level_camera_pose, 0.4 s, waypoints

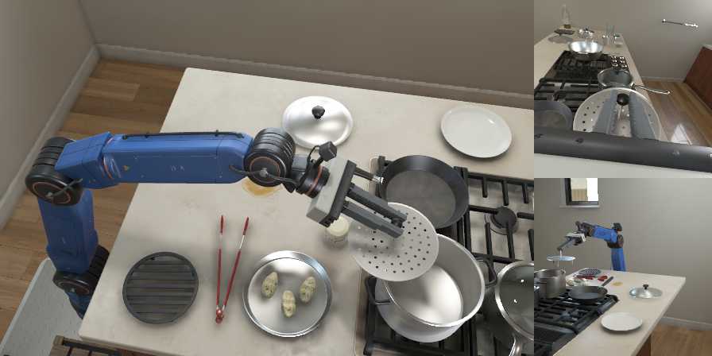R 236 810 454, 88 35 -33, -35 0 -94, 21. Camera 2017, -1 82 57, 100 1 0
R559703363588535467465500406021

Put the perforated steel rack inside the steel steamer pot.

R579705352589532468467500406000
